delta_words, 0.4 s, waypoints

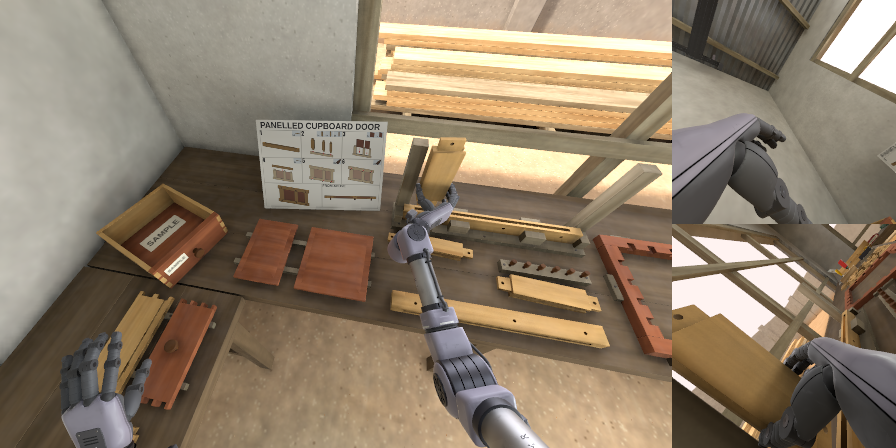R 293 572 551, 5 -5 100, 100 -6 -6, 70, tips 15 2 125, 24 87 125, 5 87 125, -15 89 122, -36 87 109. L -372 521 91, -21 18 96, 4 98 -17, 96, tips 15 12 123, 26 -105 124, 5 -106 125, -16 -106 122, -40 -102 103. Base. Head -12 54. Camera 752, 0 81 59, 100 0 0

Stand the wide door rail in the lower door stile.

R left 1 down 2 away 2 tipnear 2 cw 3 tipleft 3 close 15t506556486i498471496m500483497r500493500l497497500 L right 0i500500500m500500500 B500500500
